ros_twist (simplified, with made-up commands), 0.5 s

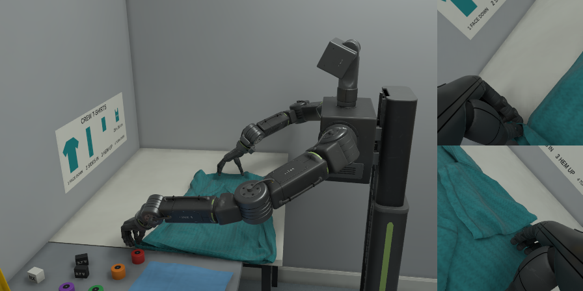R 499 -205 36, 0 0 -100, 98 18 0, 81, tips 13 -10 103, 17 89 104, 3 89 105, -11 90 102, -23 88 86. L 683 353 22, 13 -6 -99, -90 40 -15, 0, tips 12 -32 104, 18 -41 105, 3 -40 106, -11 -38 102, -23 -40 92. Base. Camera 105 1427 775, 25 -91 -34, -97 -25 -3

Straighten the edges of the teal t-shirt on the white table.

right_twist: {linear: {x: 0.001, y: 0.000, z: -0.035}, angular: {x: 0.00, y: 0.00, z: 0.00}}
right_gripper: {position: 0.081}
right_thumb: {thumb_x: 0.000, thumb_y: 0.000, thumb_z: 0.000}
right_index: {index_x: 0.000, index_y: 0.000, index_z: 0.000}
right_middle: {middle_x: 0.000, middle_y: 0.000, middle_z: 0.000}
right_ring: {ring_x: 0.000, ring_y: 0.000, ring_z: 0.000}
right_little: {little_x: 0.000, little_y: 0.000, little_z: 0.000}
left_twist: {linear: {x: 0.000, y: 0.000, z: 0.000}, angular: {x: 0.00, y: 0.00, z: 0.00}}
left_gripper: {position: 0.000}
left_thumb: {thumb_x: 0.000, thumb_y: 0.000, thumb_z: 0.000}
left_index: {index_x: 0.000, index_y: 0.000, index_z: 0.000}
left_middle: {middle_x: 0.000, middle_y: 0.000, middle_z: 0.000}
left_ring: {ring_x: 0.000, ring_y: 0.000, ring_z: 0.000}
left_little: {little_x: 0.000, little_y: 0.000, little_z: 0.000}
cmd_vel: {linear: {x: 0.000, y: 0.000}, angular: {z: 0.000}}
